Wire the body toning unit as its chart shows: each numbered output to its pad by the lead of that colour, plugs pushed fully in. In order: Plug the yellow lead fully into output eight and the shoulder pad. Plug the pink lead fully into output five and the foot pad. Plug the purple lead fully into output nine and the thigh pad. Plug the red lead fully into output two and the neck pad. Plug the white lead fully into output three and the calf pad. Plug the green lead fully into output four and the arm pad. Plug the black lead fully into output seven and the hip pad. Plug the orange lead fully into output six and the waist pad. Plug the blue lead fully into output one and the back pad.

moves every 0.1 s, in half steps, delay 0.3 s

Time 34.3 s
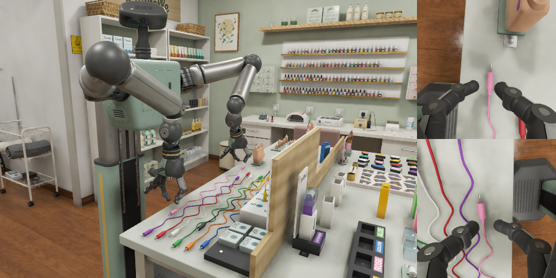C513 R470608478500600500415500552018t500481645i523600631m500517646r477602629e442497422 L541608596522591536585500448019t500520645i523398629m500483647r477398629e551492615

L498498499
hold
hold
L499498497
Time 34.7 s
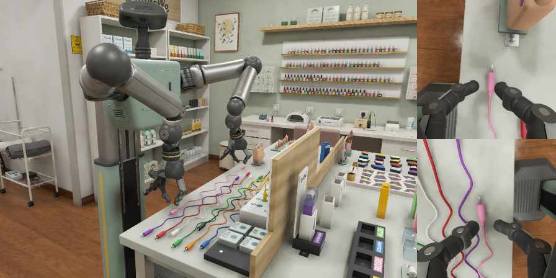C513 R470608478500600499415500552018t500481645i523600631m500517646r477602629e442497422 L541608596522591536585500448019t500520645i523398629m500483647r477398629e551493616

hold
hold
R497502501 L499502502
R498514499 L500512504
R500526500 L499524506
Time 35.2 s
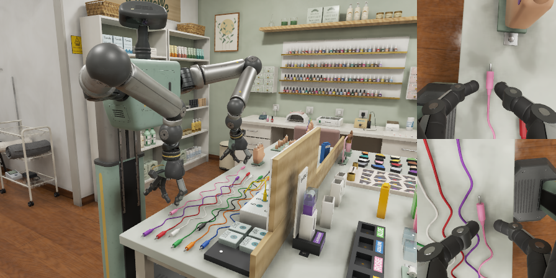C513 R470608478500600500415500552018t500481645i523600631m500517646r477602629e442497422 L541608596522591536586500448019t500520645i523398629m500483647r477398629e551493616

R502528501 L500528504500498500500
R500524500 L501524503
R498520499 L499520502
R497516501e501520498 L497516501
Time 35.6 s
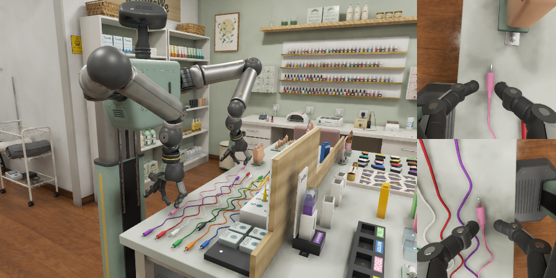C513 R470612478500600499415500552018t500481645i523600631m500517646r477602629e444501422 L541611597522591536586500448019t500520645i523398629m500483647r477398629e552496615

R497508501e495520496 L496510500
Re498512499 Lt500500501
Rm500501501
Lt500498500m500504499
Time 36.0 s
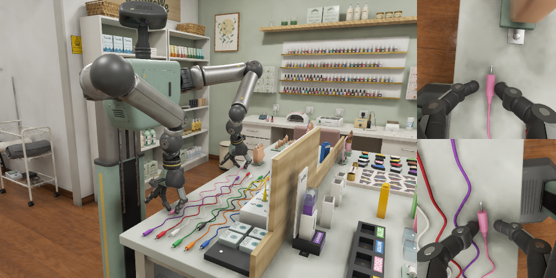C513 R470615478500600499415501552018t500481645i523600631m500517646r477602629e444505422 L542614597522591536586500449019t500520644i523398629m500483646r477398629e552498614

Lt500495498i500504504m500509497r500503502
R498502499 L496504500t500494498i500506505m500511496r500507506
R498498499t500501501i500502498m500500501 L495498502i500506505m500508498
Rt500504500m500496500 Lt500497500i500506505m500503500r500506505
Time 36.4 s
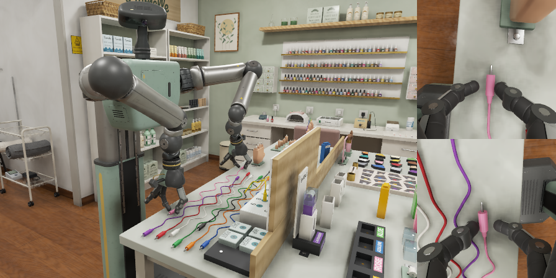C513 R470615478500600499415501552018t500481645i523600631m500517646r477602629e444505422 L542615597522591536586499449017t500519644i523398629m500484646r477398629e552499614

Rm500495500 Lt500499501i500506505m500499501r500506505
Rt500505500m500495500 Lt500500501i500506505r500503502
Rt500502499m500498499 Li500501501r500501500
Rt500505499i500500499m500494498r500498502 L497498501t500499500i500498498r500498498
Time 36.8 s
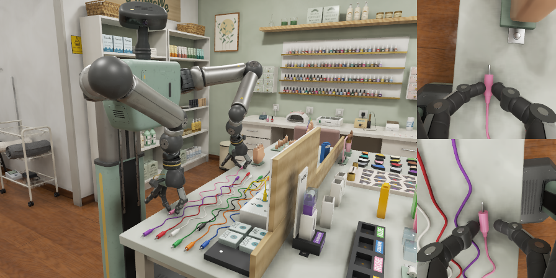C513 R470615478500600499415500552015t500483645i523600632m500516647r477602629e443505422 L542615597522591536586500449006t500515643i523404635m500491644r477405635e552498615

Ri500498502m500493498r500495504
Rt500504499i500497503m500494498r500494505 Li500498498
Ri500497502r500494505 Lr500494496
Rt500504499r500494505
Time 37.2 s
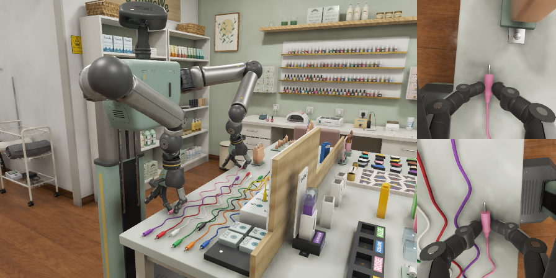C513 R470615478500600499415500552008t500486644i523598633m500512646r477602630e443505422 L542614597521591536586500449008t500516644i523407637m500490645r477410639e552498615

Ri500499501m500495498 Lt500499500i500495496
Rr500498502
hold
Lm500501500
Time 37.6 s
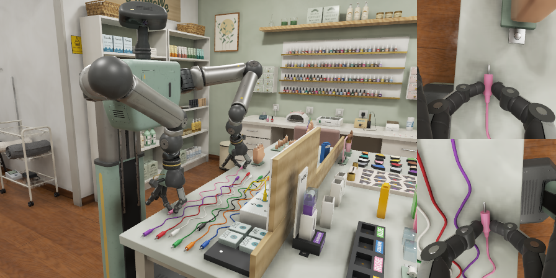C513 R470615478500600499415500552006t500487645i523592638m500511646r477595636e443505422 L542614597521591536586500449007t500515644i523409639m500490645r477407637e552498615

hold
hold
R484498486496508505500 L487500494498490499500t500499500
R471498471491518509500 L478500486497480501500
R462500458488526512500 L474498479497474503500
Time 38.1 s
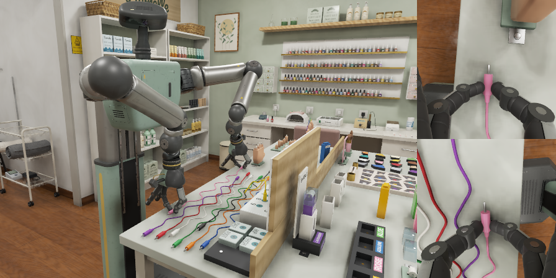C513 R470615478500600499415500552006t500487645i523594637m500511646r477592638e443505422 L542614597521591536586500449007t500515644i523409638m500490645r477406636e552498615

R456500451487530514500 L473498477495472502500
R453500450484532515500 L471498476495472502500
R453500450484532517500e496492498 L471498476495470502500
R454500451486530516500e492494498 L473498477496470500500
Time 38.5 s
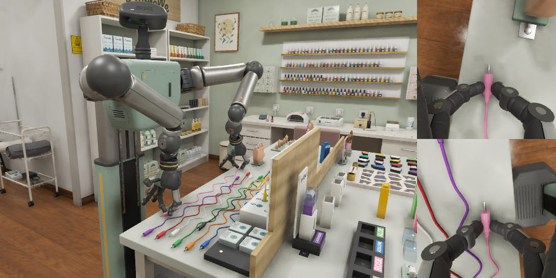C513 R464615471492600493423498564006t500487645i523594636m500511646r477592638e441504421 L537614593515592537593500463007t500515644i523409638m500490645r477406636e552499612

R454502451486530516500e485498493 L473500477496472500500t500499500
R459502455487528514500 L474500479495474502500
R466500463488522512500 L477498483497476503500
R479500479492514507500 L485498489497486501500m500502500
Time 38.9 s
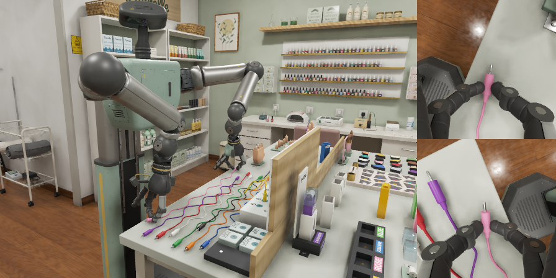C513 R454615460479597486441498581006t500487645i523594636m500511646r477592638e438503419 L531614588507593536599499484007t500515644i523409638m500490645r477406636e553500609

hold
Rt500502499m500496499r500503498 Lt500499500
R497500501i500501499 L499500502500500500500t500498500
Rr500503497
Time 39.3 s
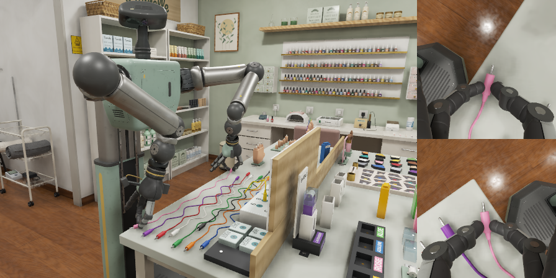C513 R448615453470594483453500588005t500488644i523594636m500511646r477592638e436503419 L528614585501594534600500497006t500514644i523409638m500491645r477406636e553500609

R494500504r500502498 L494500504
R485500509499500502500 L485500509503500499500m500503499
R479500512498500504500i500503497r500497502 L478500514504500500500t500498499e501500483
R478500514498500505500 L476500513504500500500
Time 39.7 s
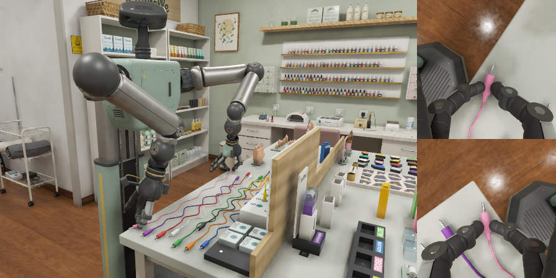C513 R448615453470594483453500588005t500488644i523593637m500511646r477594636e436503419 L528614585501594534600500498006t500514644i523409638m500491645r477406636e553500609

R483502512490500502500 L482500510505500494500
R491504509481500498500e560502527 L489504504507498484500
R497506507474500499500e592498549 L493508501511498476500
R498510505471502502500e611502566 L494510499516498474500e492522388
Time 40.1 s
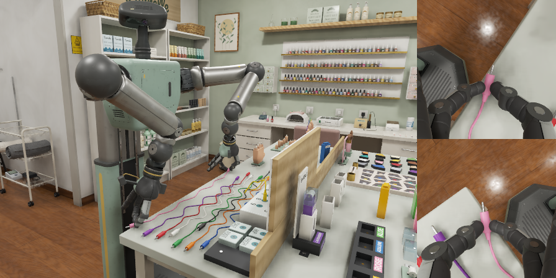C513 R444615455467593482452500588005t500487644i523591638m500511646r477593637e438504419 L524614587501593537600499497005t500514644i523409638m500491645r477406636e553500606

R500514504470504508500e611510579 L494514499521496479500e484518376
R501518503472506513500e602516584 L495518498525494483500e472518373
R500518504477506520500m500495498r500498501e585518583 L495518498529494489500e467518384
R501516503484508526500t500503500i500504497m500493498r500497502e567518575 L496516498530492496500t500496499i500496497m500504499r500499499e463514404
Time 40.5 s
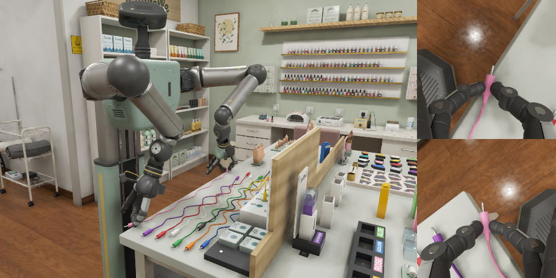C513 R443616456467587464453518586006t500487644i523591639m500511646r477591638e461504433 L523615587517587546598482498006t500515644i523409638m500491645r477406636e552504583

R501516503485510528500r500497502e554520569 L496516498530492501500e466520421
R500516500487510529500i500503498r500497502e546530563 L498516499532492502500i500497498r500501500e462524425
R500516500489508528500 L498516499530492503500e468534441
R498516499491508524500 L497516501527492504500e477546463
